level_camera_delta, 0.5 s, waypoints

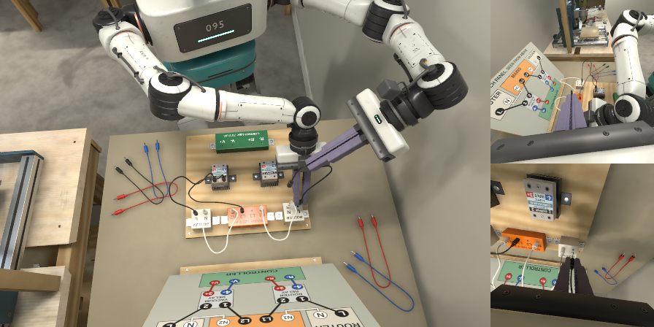R 134 827 255, 4 84 -54, 100 0 7, 10. L 130 595 261, -73 64 -26, -33 0 94, 2. Base. Camera 930, -2 91 40, 100 2 0

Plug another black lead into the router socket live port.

R500513500500500500490 L500514500500501500498 B500500500
